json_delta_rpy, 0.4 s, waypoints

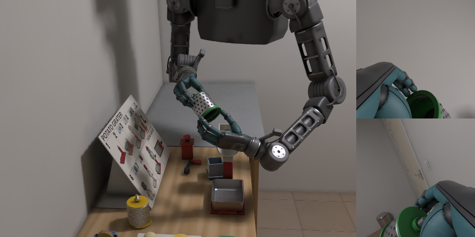R 396 84 341, 22 84 -50, 97 -16 15, 61, tips 15 10 124, 23 87 126, 6 86 125, -10 43 56. L 414 150 303, -22 -83 52, -97 25 0, 74, tips 15 -4 125, 21 -94 126, 4 -93 125, -12 -88 122. Base. Camera 1344 772 749, -72 -59 -37, -62 78 -5

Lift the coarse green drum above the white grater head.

{"right": {"position": {"x": 0.3, "y": -0.2, "z": 0.2}, "rotation": {"roll": 0.0, "pitch": -0.1, "yaw": -0.1}, "grip": 0.49, "thumb": {"thumb_x": 1.2, "thumb_y": 22.9, "thumb_z": -3.0}, "index": {"index_x": -0.9, "index_y": -10.7, "index_z": -0.2}, "middle": {"middle_x": 0.2, "middle_y": -11.8, "middle_z": -1.8}, "ring": {"ring_x": 0.0, "ring_y": 0.1, "ring_z": 0.0}}, "left": {"position": {"x": -0.2, "y": 0.0, "z": 0.0}, "grip": 0.45, "thumb": {"thumb_x": 1.9, "thumb_y": -36.6, "thumb_z": -4.9}, "index": {"index_x": -0.7, "index_y": 22.4, "index_z": -0.4}, "middle": {"middle_x": 0.0, "middle_y": 12.7, "middle_z": -1.0}, "ring": {"ring_x": 0.0, "ring_y": 1.9, "ring_z": 0.0}}}
